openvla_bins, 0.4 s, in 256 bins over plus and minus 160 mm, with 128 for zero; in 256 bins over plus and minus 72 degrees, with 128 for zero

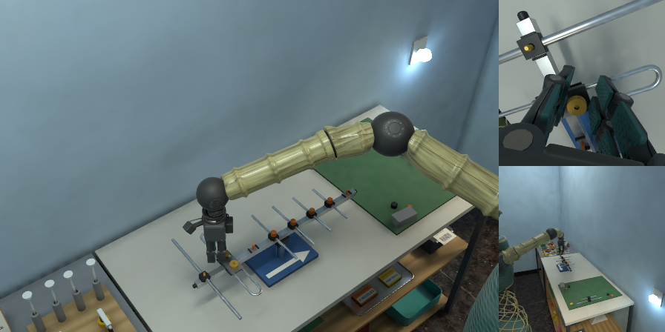R -92 243 1652, 1 74 67, -1 -67 74, 31. Base. Camera 2231, 0 -75 -67

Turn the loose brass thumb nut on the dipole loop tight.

128 126 130 128 140 139 31 128 128 128
